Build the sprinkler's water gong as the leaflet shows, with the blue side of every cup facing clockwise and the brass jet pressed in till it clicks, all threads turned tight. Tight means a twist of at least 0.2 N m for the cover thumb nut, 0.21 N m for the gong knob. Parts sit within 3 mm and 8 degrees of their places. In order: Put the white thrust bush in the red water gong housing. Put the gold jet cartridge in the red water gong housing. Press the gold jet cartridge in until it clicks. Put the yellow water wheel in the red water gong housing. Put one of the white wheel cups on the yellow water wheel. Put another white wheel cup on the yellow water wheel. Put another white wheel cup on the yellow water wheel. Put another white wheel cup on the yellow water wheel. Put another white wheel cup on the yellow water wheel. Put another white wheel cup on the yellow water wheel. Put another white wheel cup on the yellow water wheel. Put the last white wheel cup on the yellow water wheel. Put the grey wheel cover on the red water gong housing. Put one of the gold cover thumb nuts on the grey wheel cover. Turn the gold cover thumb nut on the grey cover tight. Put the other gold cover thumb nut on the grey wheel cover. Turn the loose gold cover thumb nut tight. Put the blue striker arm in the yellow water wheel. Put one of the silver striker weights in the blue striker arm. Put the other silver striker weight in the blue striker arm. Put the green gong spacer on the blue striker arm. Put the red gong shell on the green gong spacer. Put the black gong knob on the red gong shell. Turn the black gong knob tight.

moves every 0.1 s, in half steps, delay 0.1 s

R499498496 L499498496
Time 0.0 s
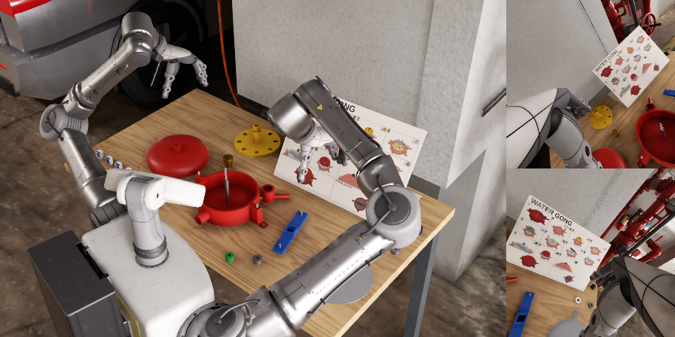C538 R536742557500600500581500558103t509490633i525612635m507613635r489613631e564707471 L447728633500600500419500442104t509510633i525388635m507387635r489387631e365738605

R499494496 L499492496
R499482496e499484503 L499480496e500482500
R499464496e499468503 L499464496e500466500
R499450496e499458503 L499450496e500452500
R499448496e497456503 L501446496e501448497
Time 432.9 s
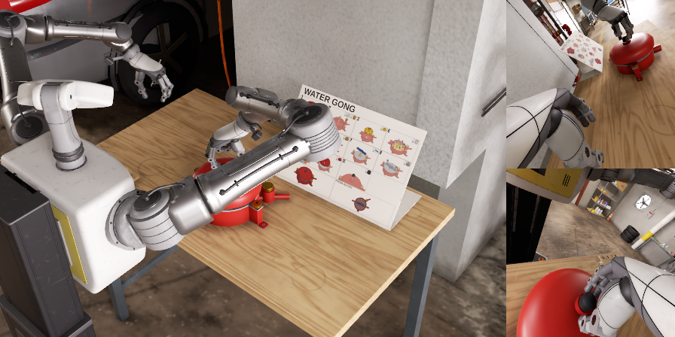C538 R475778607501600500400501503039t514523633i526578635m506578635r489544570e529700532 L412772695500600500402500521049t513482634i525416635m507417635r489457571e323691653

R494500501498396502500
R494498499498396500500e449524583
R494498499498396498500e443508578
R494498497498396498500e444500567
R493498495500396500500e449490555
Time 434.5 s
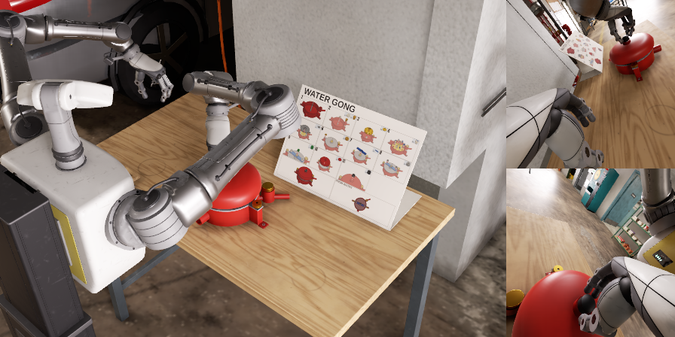C538 R474778607500600500498500400033t514525633i526574635m507575635r489544571e510703561 L412772695500600500402500521049t513482634i525416635m507417635r489457571e323691653

Ri500496500m500495500
Rt500503500i500496500m500495500
Rt500503501i499496500m499500500
Ri499501500m500501500
Rt500508498i499496499m500495498r500500499
Rt502519494i499490497m500489496r500500497
Rt501519494i499489497m499489496
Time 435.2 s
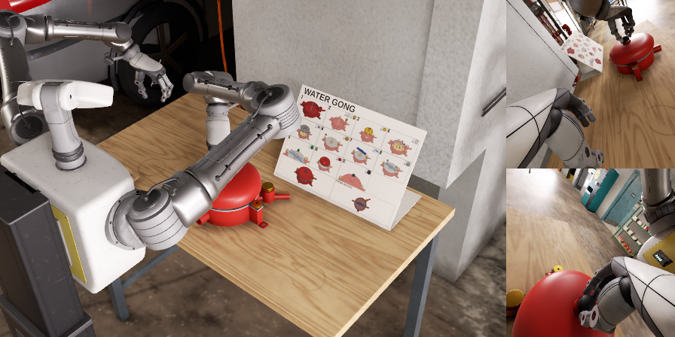C538 R474778607500600500498500400023t515530634i526570635m507570635r489544571e510703561 L412772695500600500402500521049t513482634i525416635m507417635r489457571e323691653

R502498496502502500500t501521493i498488496m499488495r500500497
R502498498502530500500t501522492i498488496r500500497
R502498500500564500500t502524492i498486496m500487495r500500497e515502487
R504498500500580500500t502527490i498484495m500486494r500500497
R504496498500586500500t502530488i497483494m500484493r500501497e531496465
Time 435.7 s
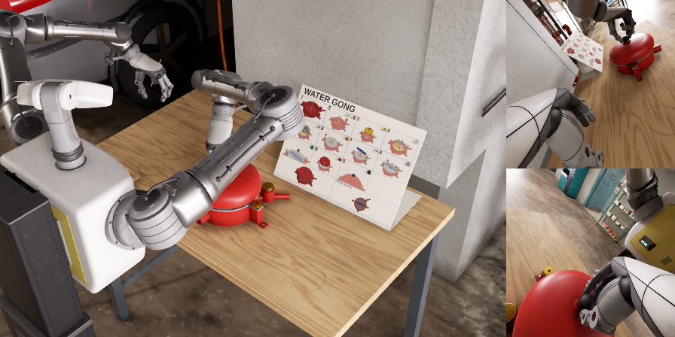C538 R474778607500600500468500405021t515531633i526569635m507568635r489544565e512703559 L412771695500600500402500521049t513482634i525416635m507417635r489457571e323691653

R502496498500588502500t503532488i497482494m499482493r500501497
R502498496502586502500t503532488r500501497e536486451
R502496496502578500500t503532488r500501498
R502496496500570500500t503532487
R502498496500568502500t503533487r500502499e524482454
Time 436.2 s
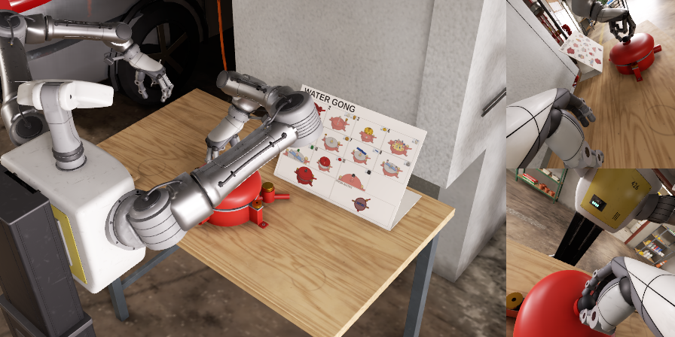C538 R474778607501600500411501454020t515531634i527567635m506568635r489545561e521699547 L412772694500600500402500521049t513482634i525416635m507417635r489457571e323691653

R502498496502566502500t503533487i496484494
R502496496502564502500t503533487
R502498496500566502500t503533487e510468457
R502498496500566500500t503533487e510472457
R502496496500566500500t503533487m500482492
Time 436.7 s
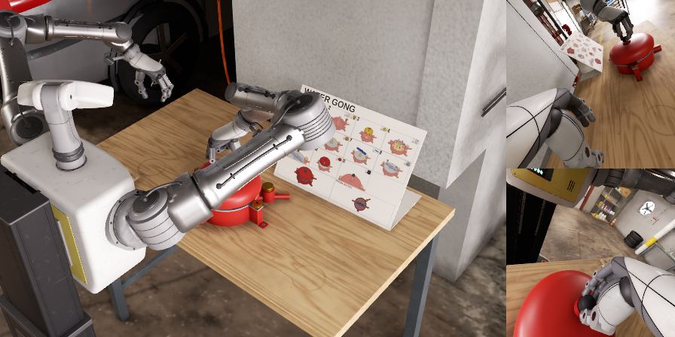C538 R474778607500600500401500512020t515531634i527567635m506568636r489547560e526692534 L412772694500600500402500521049t513482634i525416635m507417635r489457571e323691653

R500496496502566500500t503532487
R500496498502566500500t503532487
R500496500502566500500t503532487i496486495m498480491e438398508
R498498500500566500500t503532487
R500498500500566500500t503532487i496487495
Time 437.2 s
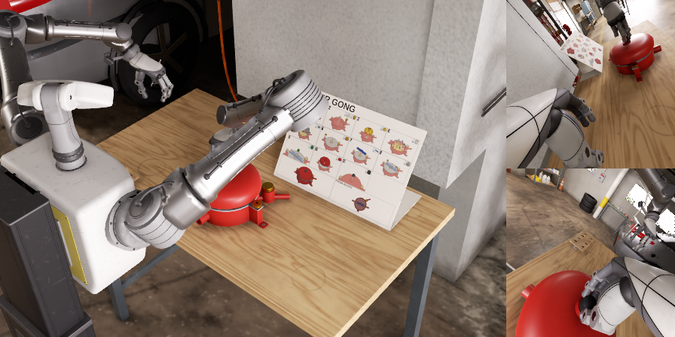C538 R473778606499600500425500566019t515532634i527564635m507570636r489547560e520675528 L412771694500600500402500521049t513482634i525416635m507417635r489457571e323691653

R504496502500566498500t503532487i497490496
R508496503500566498500t503532487i498493497m499480491e338420573
R510496503500564496500t502532487e347448566
R514496503500546496500t503533486i498493497m499475489e390472546
Rt503532487i497489496m499477491
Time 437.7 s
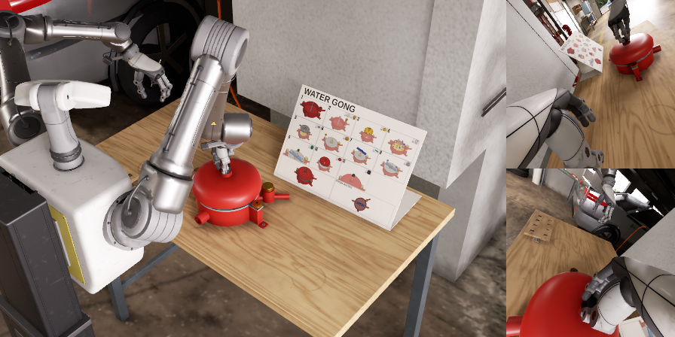C538 R472778606499600500472500596014t516534633i525559633m507571636r489547560e482651544 L411771695500600500402500521049t513482634i525416635m507417635r489457571e324691653

R516496503t503531487
Rt503532487
Rt503527490i498491496m497480492
Rt501511497i499496498m499491497
Rt500499500i500500499m501500500
Ri500501500
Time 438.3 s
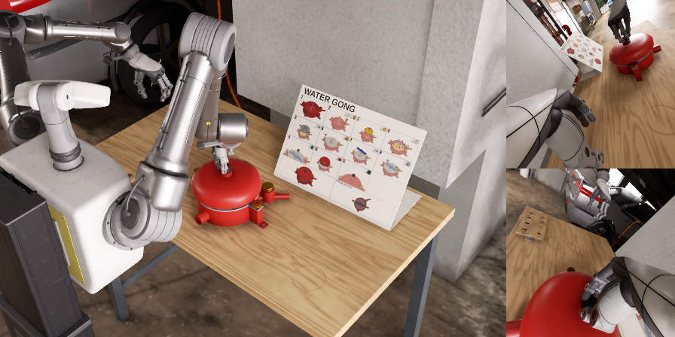C538 R472778606499600500476500597016t516534634i526560634m510572637r489547560e476649546 L412771694500600500402500521049t513482634i525416635m507417635r489457571e324691653

Rt500500499m500500499
Rt500500499i498499499m499500499
Rt500499499i498499499m499501499
Rt499496500i499505499m499503499r500499502
Rt499491501i499511500m498506499r500497506
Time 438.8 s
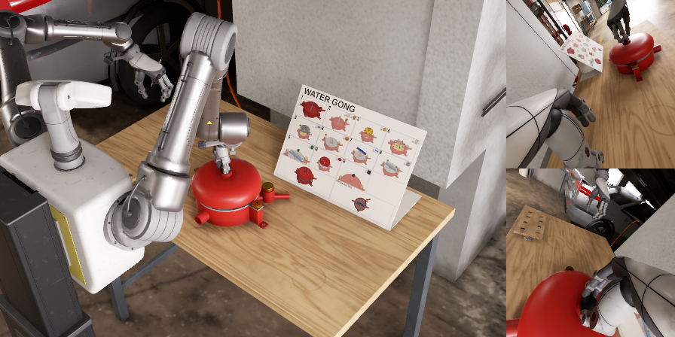C538 R473778606500600500477500597024t515530633i527567635m510575637r489547560e476649546 L412772695500600500402500521049t513482634i525416635m507417635r489457571e324691653

Rt498488501i499515500m498507499r500497507
Rt499492500i497515500r500498507
Rt500497500i499506500r500499505
hold
R500492498i501497501
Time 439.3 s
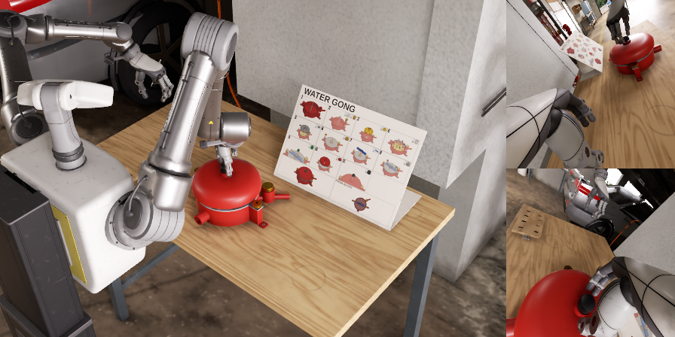C538 R474778606500600500477500597047t513519634i525584635m507582635r489543570e475649546 L412772694500600500402500521049t513482634i525416635m507417635r489457571e323691653

R500482498r500500501
R502464496
R505448491e498472460
R524438482
R547440470
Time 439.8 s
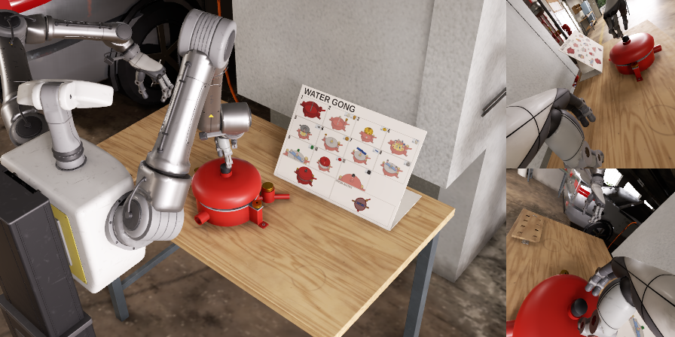C538 R475769606500600500477500597046t513519634i526581636m507582635r489543571e475644540 L412772695500600500402500521049t513482634i525416635m507417635r489457571e323691653

R568454458
R582470452
R586486450
R582494450
R568498456
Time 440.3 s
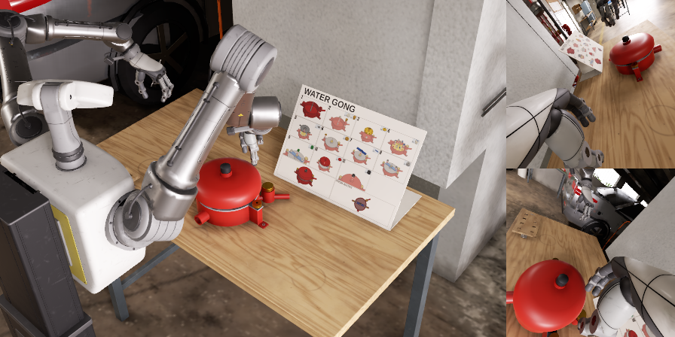C538 R495760595500600500477500597046t513519634i526581636m507582635r489543571e493643516 L412772694500600500402500521049t513482634i525416635m507417635r489457571e323691653

R555500465e541522460
R534502479e517512488
R508498495500500500500
R498498500
hold
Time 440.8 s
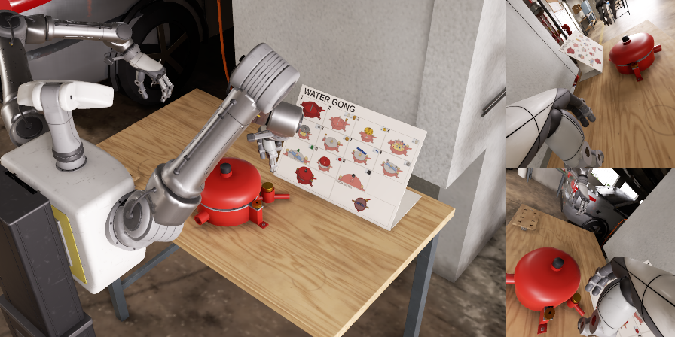C538 R505760589500600500477500597046t513519634i526581636m507582635r489543571e503648505 L412772695500600500402500521049t513482634i525416635m507417635r489457571e323692653

hold
hold
hold
hold
hold
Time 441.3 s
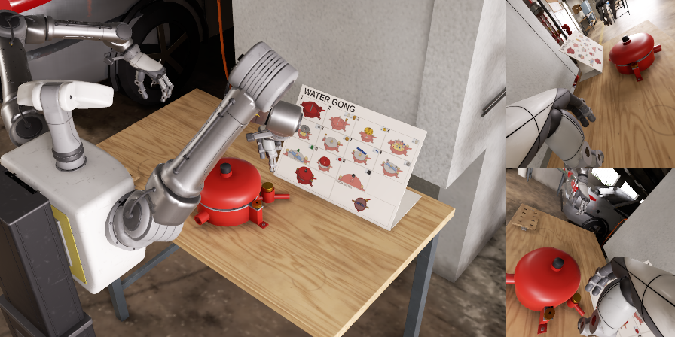C538 R505761589500600500477500597046t513519634i526581636m507582635r489543571e503647505 L412772695500600500402500521049t513482634i525416635m507417635r489457571e323692653

hold
hold
hold
hold
hold
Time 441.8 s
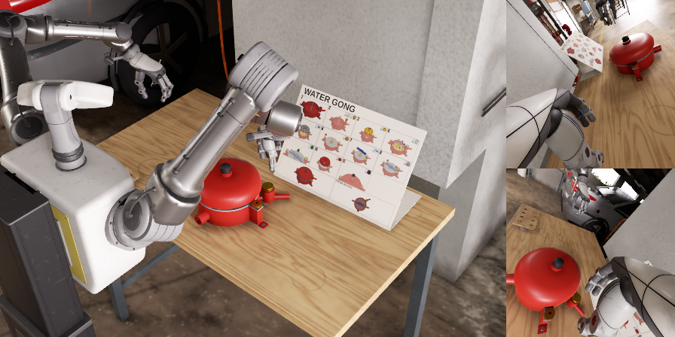C538 R505761589500600500477500597046t513519634i526581636m507582635r489543571e503647505 L412772695500600500402500521049t513482634i525416635m507417635r489457571e323692653

done
